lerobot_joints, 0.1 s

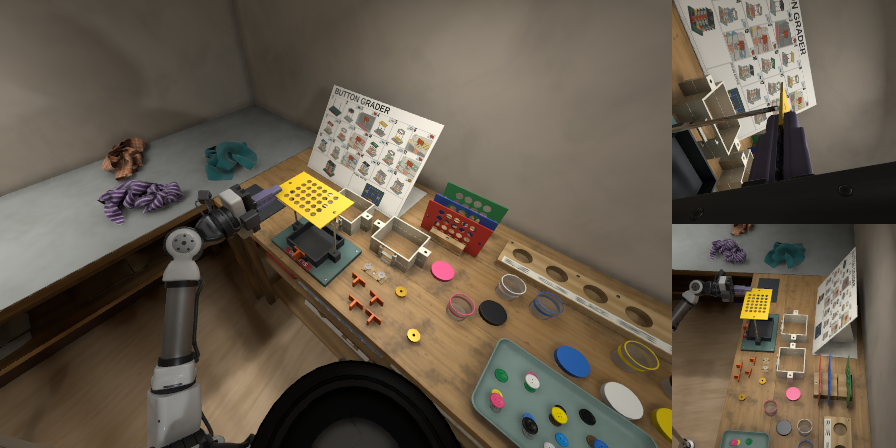R joints -106 44 70 113 66 54 -39, 693 234 193, 83 -55 0, 0 0 100, 3. Torso joints 601. Base. Head 10 47. Camera 248 13 592, 67 11 -73, 17 -99 0
{"j1.pos": -106.3, "j2.pos": 44.2, "j3.pos": 69.9, "j4.pos": 113.4, "j5.pos": 66.3, "j6.pos": 53.6, "j7.pos": -38.7, "grip.pos": 2, "t1.pos": 601.3, "forward.pos": 0.0, "left.pos": 0.0, "turn_left.pos": 0.0, "pan.pos": 9.7, "tilt.pos": 47.1}

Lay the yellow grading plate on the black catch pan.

{"j1.pos": -106.5, "j2.pos": 43.7, "j3.pos": 70.2, "j4.pos": 113.2, "j5.pos": 66.3, "j6.pos": 53.8, "j7.pos": -38.2, "grip.pos": 0, "t1.pos": 601.3, "forward.pos": 0.0, "left.pos": 0.0, "turn_left.pos": 0.0, "pan.pos": 9.8, "tilt.pos": 47.0}
